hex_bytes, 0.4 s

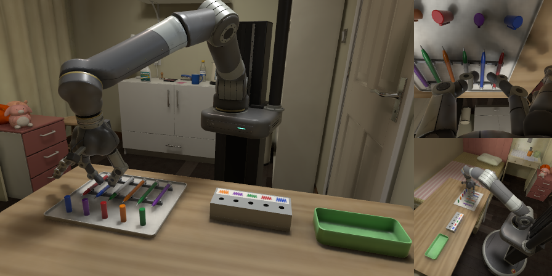R -272 355 683, 1 97 24, -97 -4 23, 15, tips 0 -20 176, 30 124 157, 0 18 178, -30 124 157. Camera 406, 1 32 95, 100 -2 0

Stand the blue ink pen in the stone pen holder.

80D80A8A6800800800E5A800800800800800800800800800800800800
